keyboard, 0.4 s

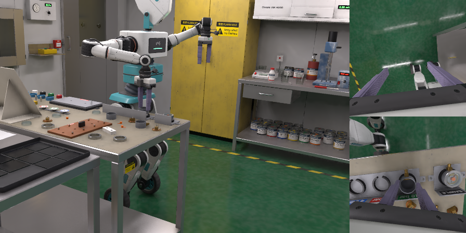R -147 454 1897, 0 100 0, 72 0 -70, 53. L 210 240 2414, 0 100 0, -51 0 -86, 128. Base. Camera 512, 1 25 97, 100 -5 0

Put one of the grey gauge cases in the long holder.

R> a1 f10 w1 x9
